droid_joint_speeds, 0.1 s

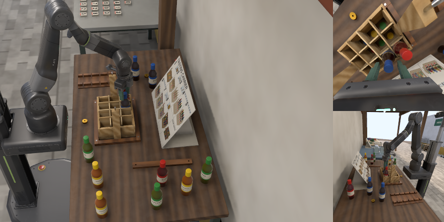R joints -19 31 99 0 50 53, 481 77 166, 0 0 -100, 55 83 0, 50. Torso joints 484. Base. Camera 438 -1366 1500, 13 69 -71, 99 -14 4

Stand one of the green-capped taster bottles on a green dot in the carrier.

[0.01, -0.17, -0.08, 0.00, 0.25, -0.01, 0.55, 0.000, 0.000, 0.000, 0.00]
